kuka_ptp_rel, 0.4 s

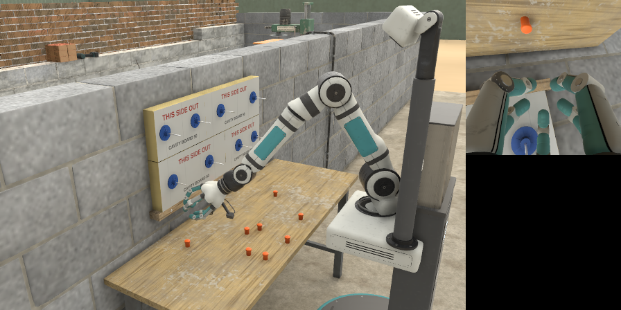R joints -28 23 118 18 -14 -34, 651 290 168, 74 30 -61, 39 54 75, 42, tips 0 -29 147, 27 -9 146, 17 23 147, -17 23 147, -27 -9 146. Torso joints 453. Base. Camera -205 1345 882, 50 -79 -35, -85 -53 -2

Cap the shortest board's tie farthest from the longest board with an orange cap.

PTP_REL {A1 0.12, A2 7.03, A3 -11.13, A4 -9.87, A5 19.94, A6 11.15}
GRIP(42.2)
